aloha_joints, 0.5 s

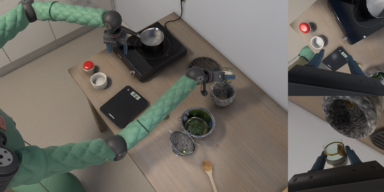R joints 45 1 -5 63 -20 -49 -22, 1152 -274 162, 85 -26 -45, -13 73 -67, 60. L joints 71 39 -69 105 77 -102 107, 768 138 251, 0 0 -100, 70 -71 0, 72. Torso joints 702. Camera 317 -824 1450, 28 46 -84, 82 -58 -4
[1.241, 0.675, -1.204, 1.831, 1.350, -1.774, 1.862, 0.66, 0.786, 0.025, -0.089, 1.107, -0.358, -0.856, -0.380, 0.54, 0.702]

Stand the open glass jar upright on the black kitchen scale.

[1.241, 0.676, -1.204, 1.831, 1.350, -1.774, 1.861, 0.66, 0.777, 0.022, -0.082, 1.112, -0.363, -0.817, -0.352, 0.45, 0.702]
